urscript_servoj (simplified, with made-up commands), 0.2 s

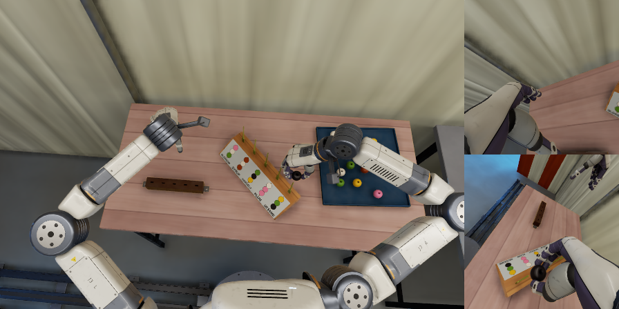R joints 105 75 -90 121 115 -71 -13, 410 -240 233, -15 -2 -99, 48 87 -9, 24, tips 15 26 125, 24 65 126, 6 64 126, -10 42 56, -22 41 51. L joints 109 31 -89 93 -106 83 -117, 616 91 306, 0 0 -100, -100 0 0, 96, tips 15 12 123, 21 -106 124, 4 -106 125, -13 -107 122, -28 -104 102. Torso joints 641. Base. Camera 128 25 1151, 40 -9 -91, -25 -97 -2
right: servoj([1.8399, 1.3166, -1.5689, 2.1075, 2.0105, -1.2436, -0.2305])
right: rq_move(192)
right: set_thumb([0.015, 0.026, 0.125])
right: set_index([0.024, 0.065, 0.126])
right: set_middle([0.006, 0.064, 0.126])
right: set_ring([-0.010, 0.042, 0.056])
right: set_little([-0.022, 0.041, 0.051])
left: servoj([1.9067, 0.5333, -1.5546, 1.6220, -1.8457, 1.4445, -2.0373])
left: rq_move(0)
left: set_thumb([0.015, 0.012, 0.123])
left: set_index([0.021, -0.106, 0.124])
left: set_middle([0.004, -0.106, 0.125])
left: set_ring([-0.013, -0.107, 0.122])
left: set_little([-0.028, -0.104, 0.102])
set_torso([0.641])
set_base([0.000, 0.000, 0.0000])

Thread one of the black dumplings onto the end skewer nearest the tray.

right: servoj([1.8115, 1.3258, -1.5802, 2.1304, 1.9848, -1.2106, -0.2301])
right: rq_move(230)
right: set_thumb([0.016, 0.035, 0.122])
right: set_index([0.023, 0.059, 0.124])
right: set_middle([0.006, 0.059, 0.124])
right: set_little([-0.021, 0.040, 0.052])
set_base([0.000, 0.000, -0.0001])
